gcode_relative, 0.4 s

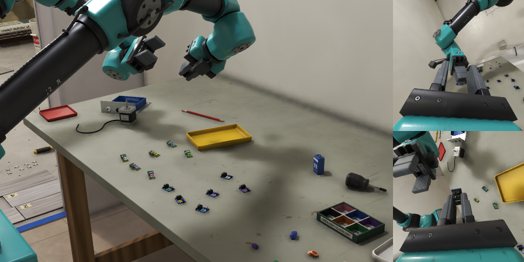R 713 99 220, -27 75 -60, 67 -30 -68, 14. L 668 192 271, 12 -91 39, -74 -35 -57, 40. Camera -104 -1167 660, 51 77 -38, 82 -57 -4

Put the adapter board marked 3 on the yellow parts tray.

T1 G91 G1 X17.9 Y-5.0 Z-35.2 A-16.7 B-2.1 C0.0 S0.3
T2 G91 G1 X-1.9 Y25.6 Z-2.0 A-0.3 B0.2 C0.0 S93.8
